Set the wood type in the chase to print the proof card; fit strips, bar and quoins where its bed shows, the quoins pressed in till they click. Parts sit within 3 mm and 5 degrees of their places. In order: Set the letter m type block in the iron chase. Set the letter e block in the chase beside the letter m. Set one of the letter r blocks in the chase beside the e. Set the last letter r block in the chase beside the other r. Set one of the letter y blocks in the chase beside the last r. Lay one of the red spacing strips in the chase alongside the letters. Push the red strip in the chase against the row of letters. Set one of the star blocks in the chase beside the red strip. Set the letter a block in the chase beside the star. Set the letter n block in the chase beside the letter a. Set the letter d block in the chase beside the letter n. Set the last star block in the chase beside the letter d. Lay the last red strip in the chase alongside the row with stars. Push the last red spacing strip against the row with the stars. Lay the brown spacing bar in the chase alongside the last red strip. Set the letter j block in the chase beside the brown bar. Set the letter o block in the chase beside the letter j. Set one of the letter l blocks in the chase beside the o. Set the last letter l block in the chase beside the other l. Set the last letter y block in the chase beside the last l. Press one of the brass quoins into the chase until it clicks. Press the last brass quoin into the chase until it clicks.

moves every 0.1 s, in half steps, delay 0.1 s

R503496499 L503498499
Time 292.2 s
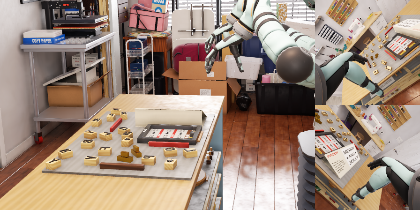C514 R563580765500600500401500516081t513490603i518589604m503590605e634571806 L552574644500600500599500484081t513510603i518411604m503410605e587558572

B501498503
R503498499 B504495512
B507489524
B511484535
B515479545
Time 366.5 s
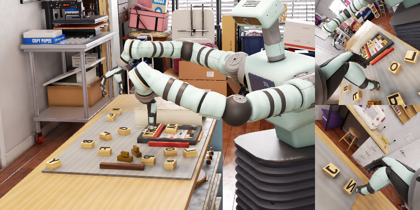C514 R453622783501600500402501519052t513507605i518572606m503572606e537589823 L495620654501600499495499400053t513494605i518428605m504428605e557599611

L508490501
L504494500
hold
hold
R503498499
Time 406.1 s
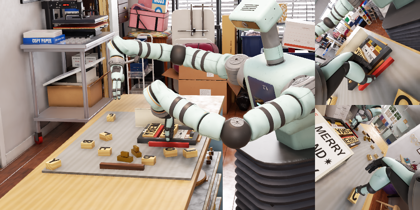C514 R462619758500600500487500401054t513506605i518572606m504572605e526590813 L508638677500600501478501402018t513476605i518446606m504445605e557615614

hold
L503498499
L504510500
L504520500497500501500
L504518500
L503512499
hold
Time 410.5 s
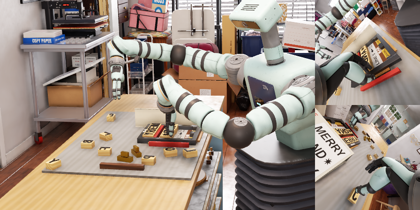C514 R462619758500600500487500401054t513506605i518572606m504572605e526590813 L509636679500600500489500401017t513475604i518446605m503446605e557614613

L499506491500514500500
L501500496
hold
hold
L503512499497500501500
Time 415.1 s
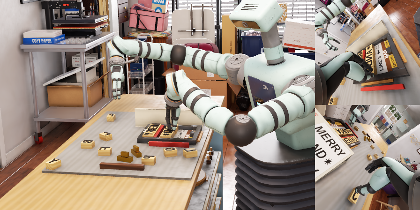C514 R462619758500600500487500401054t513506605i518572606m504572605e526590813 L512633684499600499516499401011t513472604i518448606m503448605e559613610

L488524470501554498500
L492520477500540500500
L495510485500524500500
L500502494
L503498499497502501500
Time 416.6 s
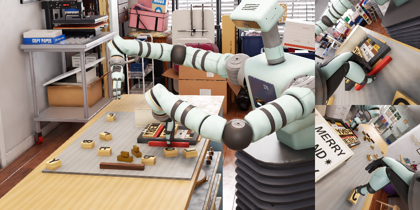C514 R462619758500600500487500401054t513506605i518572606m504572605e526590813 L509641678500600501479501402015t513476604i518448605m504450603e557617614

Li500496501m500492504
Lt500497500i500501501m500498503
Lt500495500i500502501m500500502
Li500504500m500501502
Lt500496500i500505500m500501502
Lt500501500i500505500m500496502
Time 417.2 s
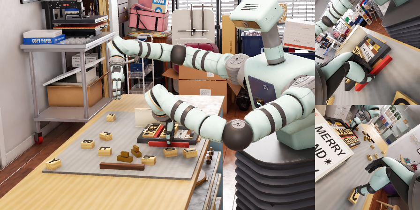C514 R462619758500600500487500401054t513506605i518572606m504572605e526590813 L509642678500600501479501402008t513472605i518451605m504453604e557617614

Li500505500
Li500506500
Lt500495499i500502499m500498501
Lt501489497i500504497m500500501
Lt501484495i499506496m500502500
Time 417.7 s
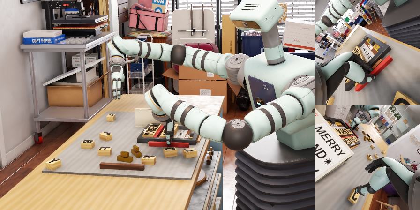C514 R462619758500600500487500401054t513506605i518572606m504572605e526590813 L509642678500600501479501402006t513473604i518454606m504453603e557617614

Li499508496
Lt501489496i499507497m500501500
Lt501495499i500504499m500499501
hold
hold
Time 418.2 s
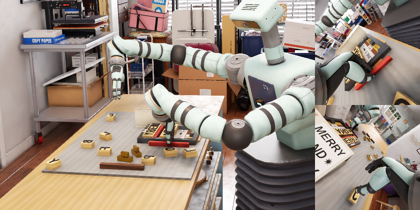C514 R462619758500600500487500401054t513506605i518572606m504572605e526590813 L509642678500600501479501402005t513471604i518454605m504453604e557617614

hold
L503502499
L504490500498498499500
L507472505498488499500
L514450520499462502500t500494498i499505498m500501500
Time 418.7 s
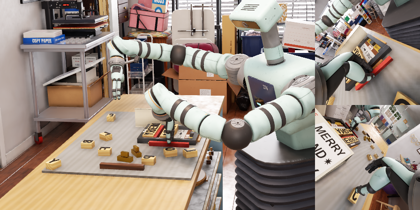C514 R461619758501600500487500401054t513506605i518572606m504572605e526590813 L509639678500600500483500402000t514468603i518457604m504453604e557615613

L523446535499434502500t500496499e512484475
L531466548499412502500t499504501i500497501m500499501e514486475
L523486539501428503500t500500502i501501502m500503501
L511494517504466501500t500499501
Lt500496500i500503500m500505500
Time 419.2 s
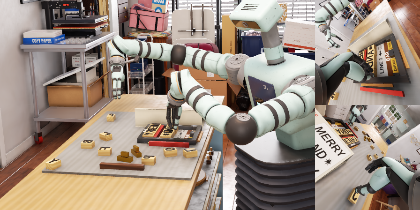C514 R462619758500600500487500401054t513506605i518572606m504572605e526590813 L514632688498600499539500408000t513468605i518457606m504455606e560610608

L501500496500500500500t500498499m500501499
Lt500493498i499505498m500502499
Lt501489496i499509497m500503498
Lt502487495i499509496m500504498
L500496494500508500500t502493497i499505498m500500499
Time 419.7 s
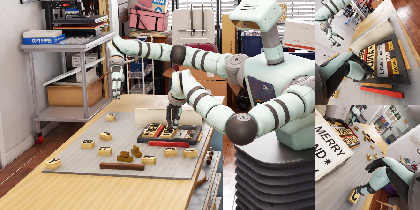C514 R462619758500600500487500401054t513506605i518572606m504572605e526590813 L514632687498600499539500408000t512464604i518459605m504458604e560611608

L498498489500520500500t501503500i500495500m500493501
L493502480501536498500t501511501i500486501m500488501
L487504472501552498500t501512501i500488500m500489501
L486514469501560498500t500509501
L487524472500558500500
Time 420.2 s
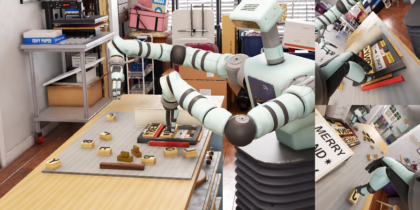C514 R462619758500600500487500401054t513506605i518572606m504572605e526590813 L511634681500600500502500400016t513475604i517446605m504446605e559613610

L492522477500546500500
L496514483500530500500
L499506491500514500500
hold
hold
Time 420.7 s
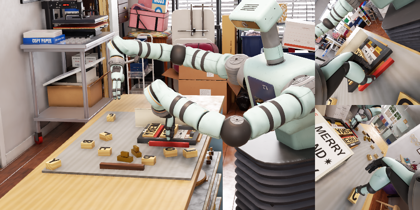C514 R462619758500600500487500401054t513506605i518572606m504572605e526590813 L509638678500600501477501403018t512476605i517445605m504445605e557614614

L503510499497500501500
L501522498
L500520500
L502514501
hold
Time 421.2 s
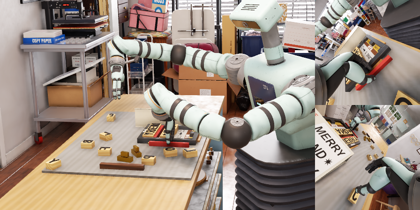C514 R462619758500600500487500401054t513506605i518572606m504572605e526590813 L509641678499600500477500403015t512476605i517448605m504450603e557615614

Li501497501m500494503
Li501496501
Lm499492504
Lt500496500i500500501m499496503
Lt500494500i500503501m500500503
Lt500494500i500504500m500501502
L502508501t500494500i500506500m500501502
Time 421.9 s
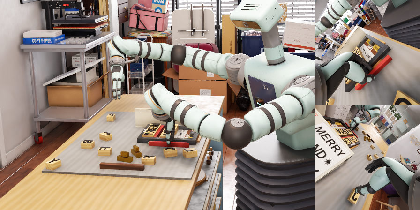C514 R462619758500600500487500401054t513506605i518572606m504572605e526590813 L509641678499600501477500403009t513472605i518449606m504453604e557616614

Lt500499500i500506500m500496502
Li500506500
Lt501493498i500503499m500498501
Lt501489497i499504498m500499501
Lt501489497i499504497
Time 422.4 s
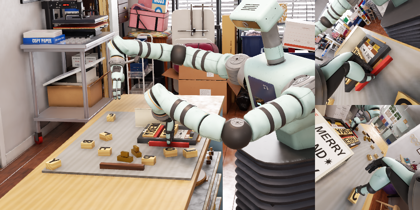C514 R462619758500600500487500401054t513506605i518572606m504572605e526590813 L509642678499600500477500403005t513472605i518453606m504454603e557616614

hold
Li500505498
Lt501491497
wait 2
L503504499
L504492500498498499500
L505476504498490499500
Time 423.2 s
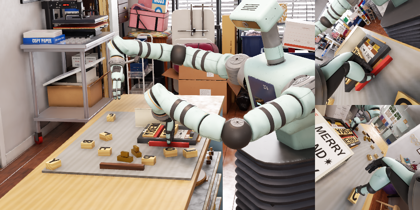C514 R462619758501600500487500401054t513506605i518572606m504572605e526590813 L509641678500600500477500403003t513469604i518454605m504453604e557615614

L512456518500466500500
L522444532501440503500t500496499m500501500
L528460543499414502500t500495499i500503499e515484473
L525484540501420503500t500500502i500502501m500503501
L514496520501458503500t500500502m500503501
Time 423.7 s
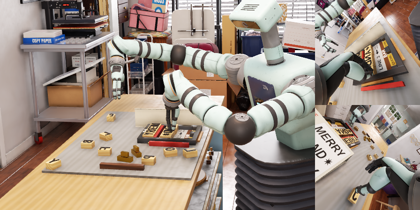C514 R462619758500600500487500401054t513506605i518572606m504572605e526590813 L513632687498600498533499406000t513464604i518456605m504454605e560610608

L505498504t500499501m500504501
L503498499503500499500t501495498i499506498m500502499
L503498499t501491497i499507498m500503499
Lt501494498i500504498m500501499
Lt501495499
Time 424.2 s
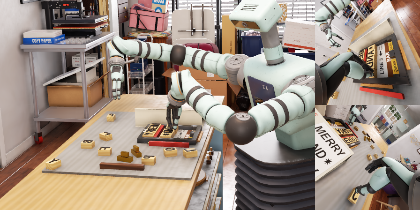C514 R462619758500600500487500401054t513506605i518572606m504572605e526590813 L514632688499600499538500408000t512465605i518458605m504458605e560610608

Lt501496499i500502499
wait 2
Lt501496499i500501500
hold
Li500501500
Li500501500
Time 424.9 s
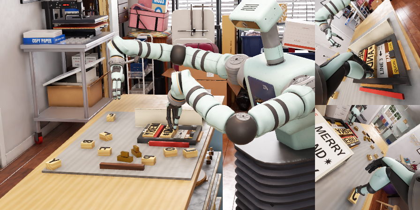C514 R462619758500600500487500401054t513506605i518572606m504572605e526590813 L514632688499600499538500407000t512465605i518458606m504457605e560610608

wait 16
L500496494500508500500
L497496486500520500500t501500499i499499500m500497500
L492500477500538500500t501506500i500491501m500492501
L487506472501554498500t501510500i500488500m500489501
L486516469501558498500t500509500i500488500m500491500
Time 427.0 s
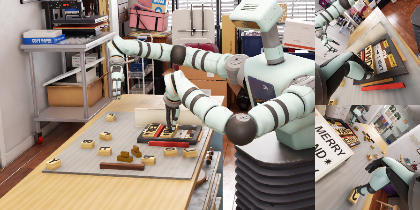C514 R462619758500600500487500401054t513506605i518572606m504572605e526590813 L511633683499600500511500401005t513470605i518453607m504451606e559611609

L488524470501556498500
L492522476500544500500
L496514483500528500500
L499504491500514500500t500501500
hold
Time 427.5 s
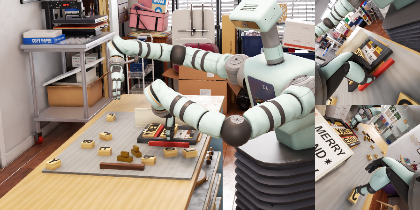C514 R462619758500600500487500401054t513506605i518572606m504572605e526590813 L509638678500600501476501403017t512475605i518445606m504446605e557613614

hold
hold
L502512501
L502524501497498501500
L503520499
L504514500
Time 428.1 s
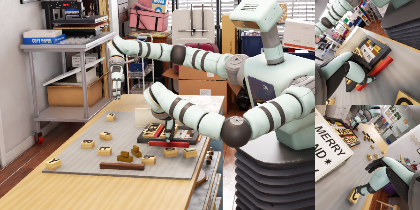C514 R462619758500600500487500401054t513506605i518572606m504572605e526590813 L509641678500600500477500403016t512476605i518447605m504448604e557615614

Lm500496502
Lm500494503
L502508501i500496501m499493504
Lm499492504
Lt500496500i500501501m500496504
Lt500494500i500504500m500501502
Lt500494500i500505500m500501502
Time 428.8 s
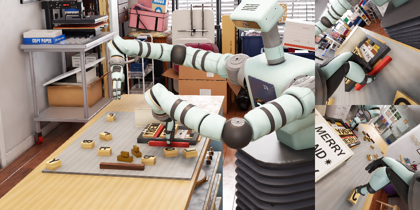C514 R462619758500600500487500401054t513506605i518572606m504572605e526590813 L509641678500600501477501403012t512474605i517448606m504451604e557615614

Lt500494500i500506500m500502502
Lt500499500i500506500m500496502
Lt500499499i500506499
Lt501491497i500503498m500499500
Lt501488497i500504498m500500501
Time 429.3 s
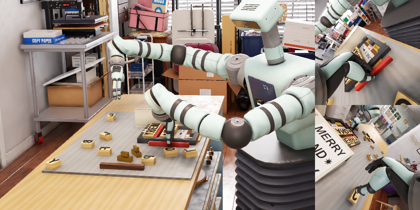C514 R462619758500600500487500401054t513506605i518572606m504572605e526590813 L509642678500600500477500403006t512473605i518454606m504454604e557615614

Lt501487497i500504498m500500501
Lt501490497
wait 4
L503504499
L503492499498498499500
L505476504500492500500
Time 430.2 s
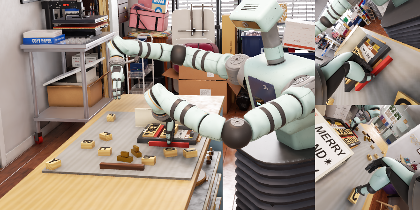C514 R462619758501600500487500401054t513506605i518572606m504572605e526590813 L509641678500600500478500403003t513469604i518454605m504454605e557615614

L512456518499466502500t501493498m500502499
L522444532499438502500t500496499i500503499m500500499
L528460543499416502500t500495499e515484473
L525484542501420503500t500500502i500502501m500502502
L515496523504458501500t500500502m500502502
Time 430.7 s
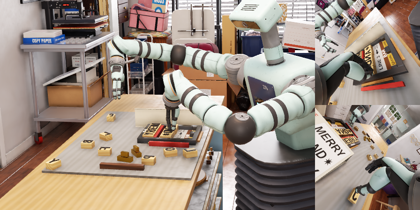C514 R462619758500600500487500401054t513506605i518572606m504572605e526590813 L513632687498600498534499406000t513464604i518456605m504455604e559610608

Lt500499501m500503501
Lt501495498i499505498m500501499
Lt501492497i499506498m500502499
Lt501493498i499505498
L503496497500502500500t501495499i500503499m500501500
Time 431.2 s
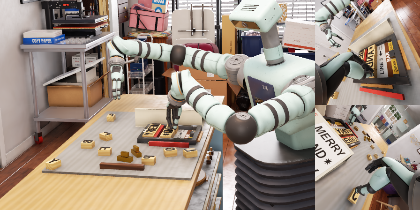C514 R462619758500600500487500401054t513506605i518572606m504572605e526590813 L514632688498600499538500407000t512464604i518457606m504457605e560610608

L500496494500512500500t501500500i500499500m500497500
L495498485500524500500t501507500i500489502m500491501
L490502477500540500500t501511499i500488500m500489500
L486508469501554498500i500488500m500491500
L487518467501560498500t500506500
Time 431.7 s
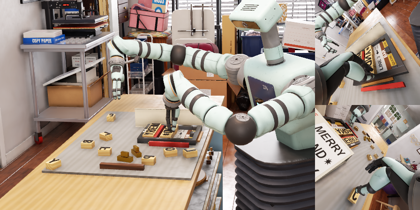C514 R462619758500600500487500401054t513506605i518572606m504572605e526590813 L511633683499600500509500400012t513473604i518449606m504447605e559611609

L488524470500556500500
L492520477500540500500
L497512486500524500500
L500504494498512499500
hold
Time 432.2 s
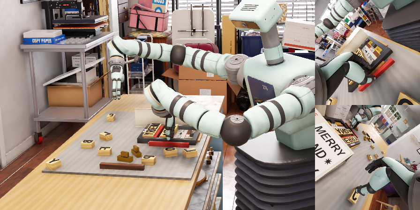C514 R462619758500600500487500401054t513506605i518572606m504572605e526590813 L509638678500600500476501403018t513476605i518445606m504445605e556613614

hold
L503510499
L503522499499498502500
L503520499
L503514499i500499500
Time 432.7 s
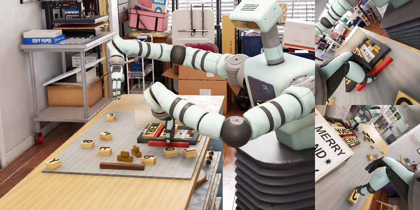C514 R462619758500600500487500401054t513506605i518572606m504572605e526590813 L509641678500600500476500403016t513476605i517447605m504449604e557615614

L503510499
Li500497500m499495503
Lm499494504
Li501496501m499492504
Lt500496500i501499501m500497503
Lt500493500i500502501m500501502
L502508501i500504501m500502502
